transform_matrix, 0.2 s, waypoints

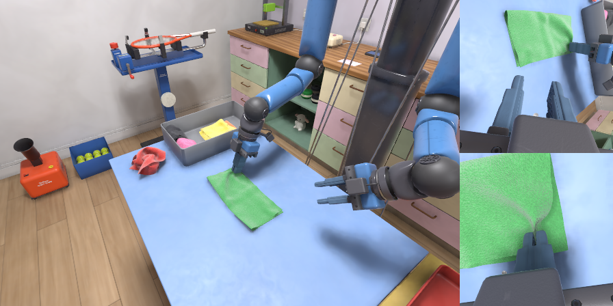R 478 -140 24, 33 -1 -94, -4 -100 0, 2. L 437 170 147, 32 -72 -61, -40 -69 60, 30. Base. Camera 850 402 607, -42 -66 -62, -83 56 -3
right matrix: 0.942 -0.039 0.335 0.478 -0.037 -0.999 -0.012 -0.140 0.335 -0.001 -0.942 0.024; gripper: 0.002
left matrix: 0.860 -0.396 0.322 0.437 -0.049 -0.692 -0.721 0.170 0.508 0.604 -0.614 0.147; gripper: 0.030
base: 0.000 0.000 0.000

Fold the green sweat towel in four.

right matrix: 0.942 -0.039 0.334 0.476 -0.037 -0.999 -0.012 -0.141 0.334 -0.001 -0.942 0.024; gripper: 0.004
